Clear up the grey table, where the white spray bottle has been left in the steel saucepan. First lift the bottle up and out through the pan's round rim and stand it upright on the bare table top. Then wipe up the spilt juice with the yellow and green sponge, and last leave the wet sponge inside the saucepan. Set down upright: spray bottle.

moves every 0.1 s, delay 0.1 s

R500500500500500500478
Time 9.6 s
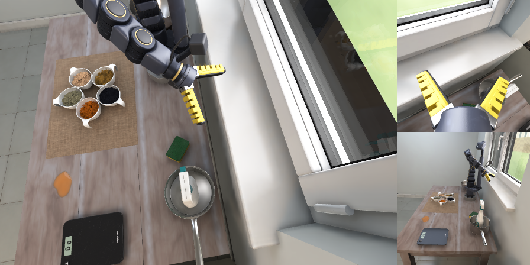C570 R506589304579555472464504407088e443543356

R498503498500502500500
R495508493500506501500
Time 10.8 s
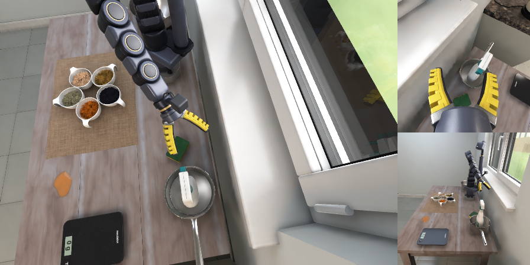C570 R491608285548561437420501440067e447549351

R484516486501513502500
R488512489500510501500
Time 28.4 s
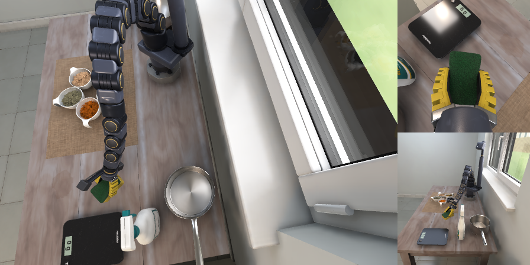C570 R420665262459575448422500562048e446589315

R551490513505494497500
R551490510505494497500
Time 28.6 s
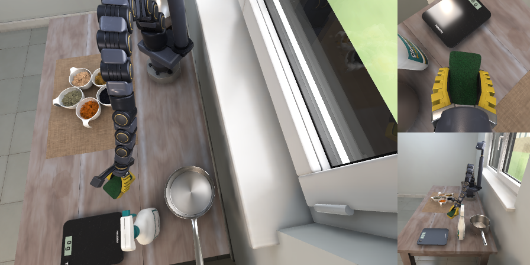C570 R431662265463578449419500559048e453585318

R552489507504493497500
R551491506504493498500
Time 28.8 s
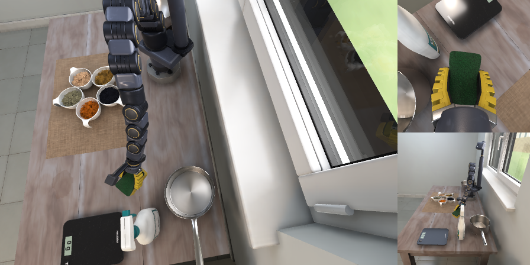C570 R442660267468580450416500554048e459581320

R550492502504493498500
R551492498503493498500
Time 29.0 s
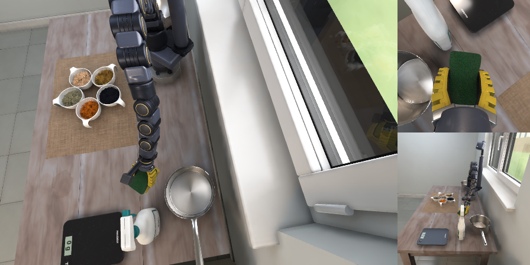C570 R453658268471582450413500550048e464578321

R552493494502492499500
R550493489501492500500
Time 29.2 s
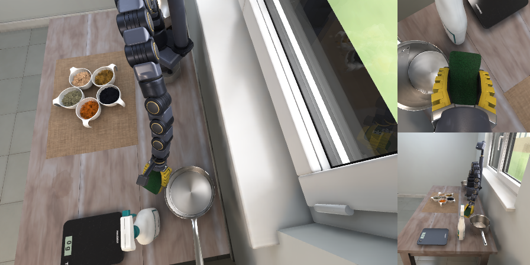C570 R465656268475583451411500545048e469577322

R548495483500492500500
R543496479499492500500
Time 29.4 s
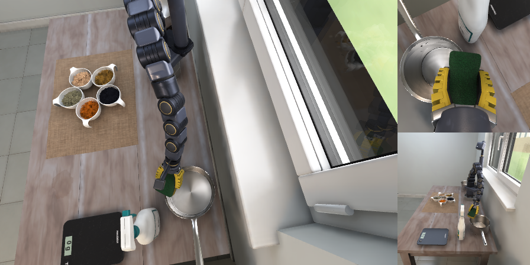C570 R476655265479584450408500539048e475577322

R532498481499493500500
R522498484498495500500
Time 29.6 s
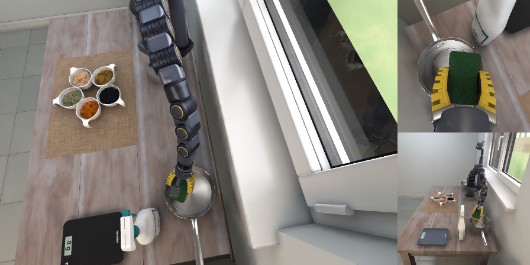C570 R484654260481583448406500534048e481580321

R511500491
hold
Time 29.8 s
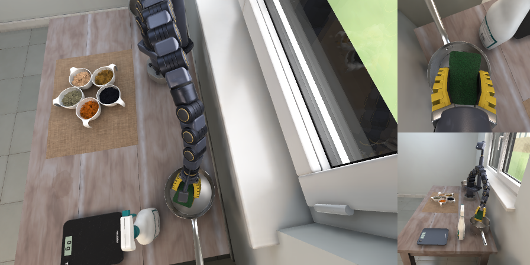C570 R489654258483583447405500531048e484582320

hold
hold
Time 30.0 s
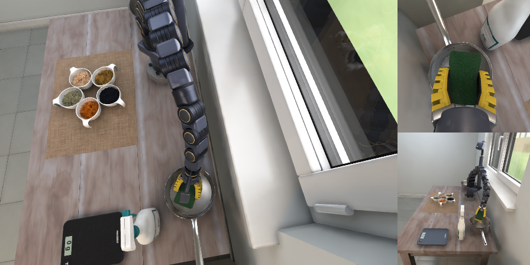C570 R489654257483583446405500531048e485582320

R500509498
R499521497
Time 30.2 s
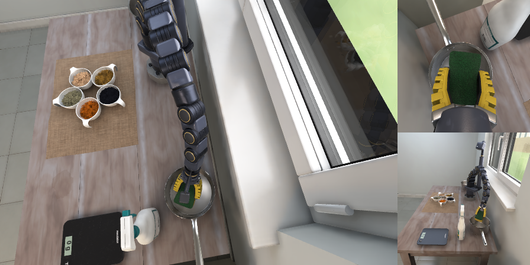C570 R489654257483583446405501531048e485582320

R499532496
R499538494
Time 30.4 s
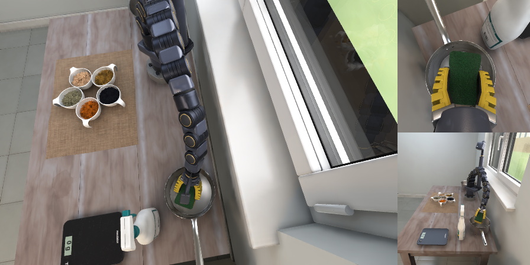C570 R489660257483583447405500531048e486586319

R499541495
R499539496
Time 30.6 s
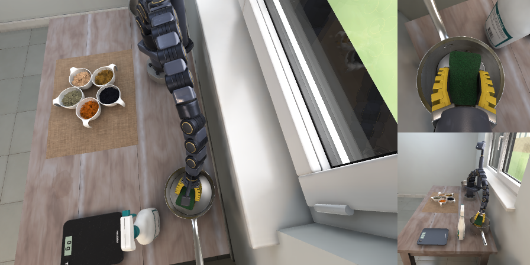C570 R488669255483583447405500531048e487593317

R499532497
R500524498
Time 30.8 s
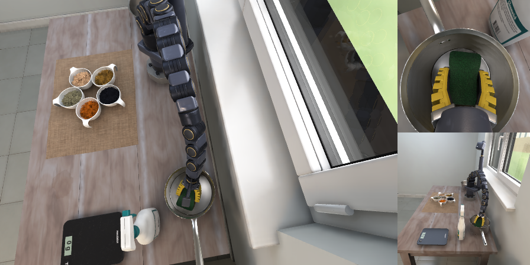C570 R488677254483583447405500531048e488600315

R500517499
R500511499
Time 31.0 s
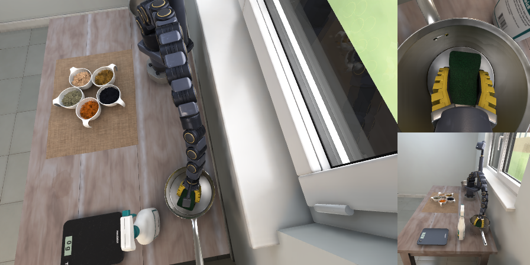C570 R488682254483583447405500531048e489605314

R500506500
hold
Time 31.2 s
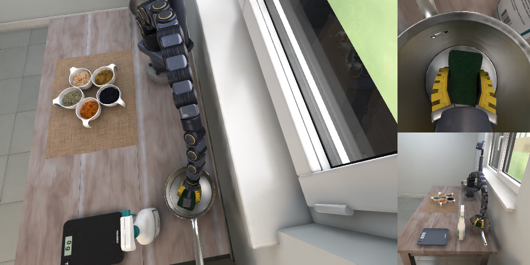C570 R488684254483583446405501531048e489607314

hold
hold
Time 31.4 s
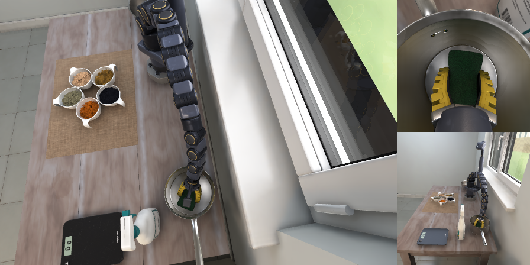C570 R488684254483583446405501531048e489608314

R499500500501500500527
hold
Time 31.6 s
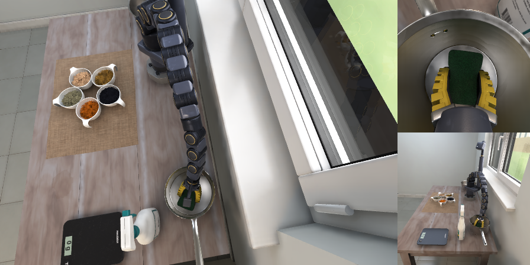C570 R488684254483583447405501531050e489608314

R500500500500500500500
hold
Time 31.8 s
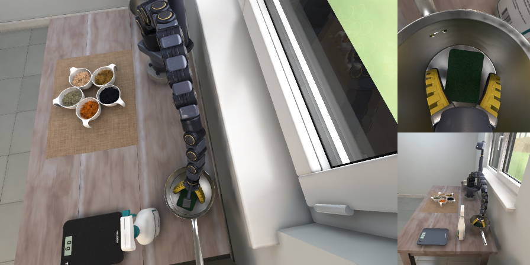C570 R488684254483583447405500531075e489608314

R500495500
R500484500
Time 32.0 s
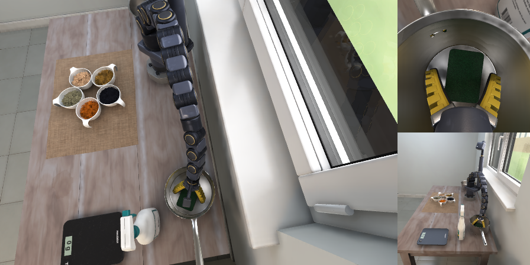C570 R488684254483583447405500531075e489608314

R500472500
R500462501
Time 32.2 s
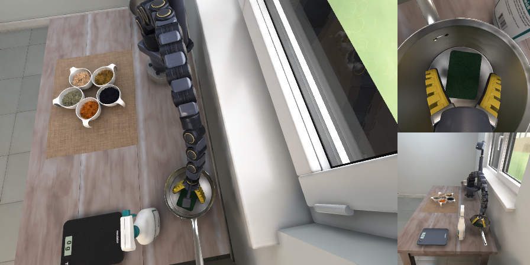C570 R488680254483583447405500531075e488605314

R500456502
R500455504
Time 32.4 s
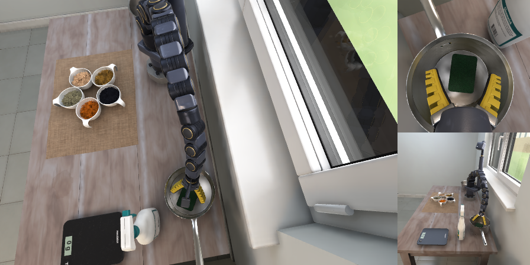C570 R488670254483583447405500531075e487598315

R499454504
R498457504
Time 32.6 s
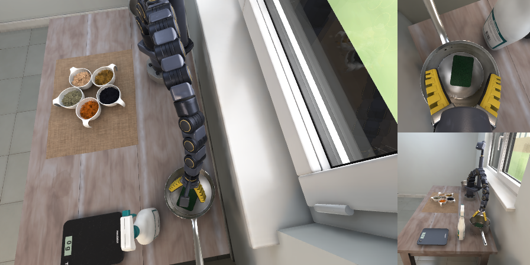C570 R488660255483583447405500531075e486590317

R499464504
R500473504
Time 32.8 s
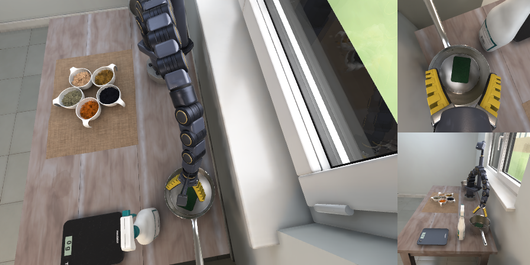C570 R487651256483583447405501531075e484582319

R499485503
R500494501
